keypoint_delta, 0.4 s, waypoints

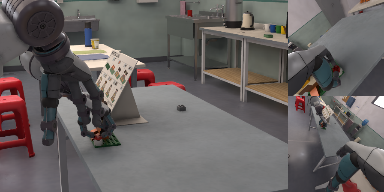R -149 260 892, 1 100 0, 43 0 90, 119, tips 21 -14 152, 30 130 154, 6 130 155. L -175 522 1641, 3 100 2, -100 3 0, 12, tips 24 -36 134, 26 -80 135, 9 -56 79. Base. Camera 554, 0 22 98, 100 2 0

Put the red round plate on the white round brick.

R500500500t500500500i500500500m500500500 L501502503512500500489501500t502485494i503515493m500500501 B500500500
